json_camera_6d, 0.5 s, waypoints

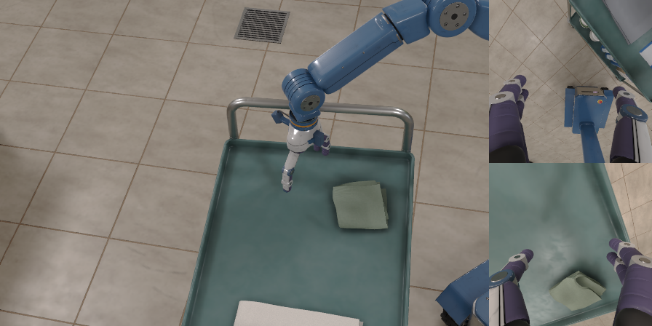R 134 8 1805, 7 64 77, 61 -64 48, 115, tips 0 -67 145, 12 66 146, -12 65 146. L 453 434 1469, 8 64 77, -52 -63 57, 126, tips 0 75 145, 12 -74 147, -12 -74 147. Camera 2261, -7 -64 -77
{"right": {"position": [0.134, 0.008, 1.805], "rotation": [-0.792, -0.431, 0.432, 0.606, -0.636, 0.478], "gripper": 0.115, "thumb": [0.000, -0.067, 0.145], "index": [0.012, 0.066, 0.146], "middle": [-0.012, 0.065, 0.146]}, "left": {"position": [0.453, 0.434, 1.469], "rotation": [-0.848, 0.446, -0.286, -0.524, -0.629, 0.574], "gripper": 0.126, "thumb": [0.000, 0.075, 0.145], "index": [0.012, -0.074, 0.147], "middle": [-0.012, -0.074, 0.147]}}

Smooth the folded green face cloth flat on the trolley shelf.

{"right": {"position": [0.130, 0.020, 1.825], "rotation": [-0.794, -0.430, 0.429, 0.604, -0.636, 0.479], "gripper": 0.115, "thumb": [0.000, -0.067, 0.145], "index": [0.012, 0.065, 0.146], "middle": [-0.012, 0.065, 0.146]}, "left": {"position": [0.452, 0.434, 1.469], "rotation": [-0.848, 0.445, -0.287, -0.524, -0.629, 0.574], "gripper": 0.126, "thumb": [0.000, 0.075, 0.145], "index": [0.012, -0.074, 0.147], "middle": [-0.012, -0.074, 0.147]}}
